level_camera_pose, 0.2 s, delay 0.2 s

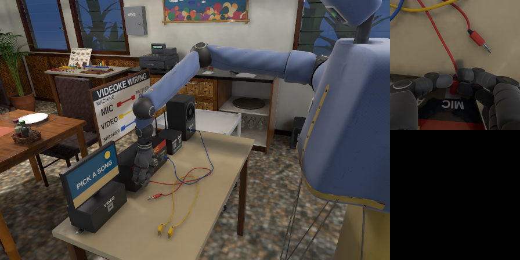R -246 704 989, -8 100 2, -35 -1 -94, 6, tips 0 -15 158, 15 12 159, -15 14 159. Base. Camera 747, -1 42 91, 100 3 0
R438676497492600502465499406006t500500500i500500500m500500500 B500500500

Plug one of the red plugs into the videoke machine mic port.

R437676498492600502465499406000t500511494i500492496m500491496
